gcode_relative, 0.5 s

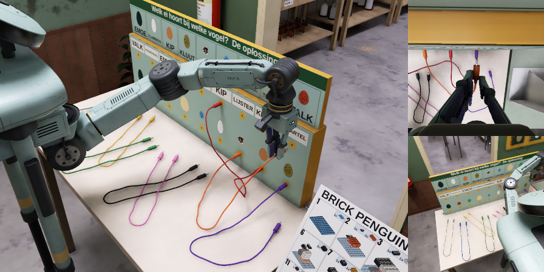R 683 -414 221, 6 0 -100, 1 -100 0, 12. Base. Camera -58 -990 922, 52 63 -58, 77 -64 0

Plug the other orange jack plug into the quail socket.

G91 G1 X7.0 Y-0.8 Z2.7 A0.2 B-0.3 C0.4 S0.0
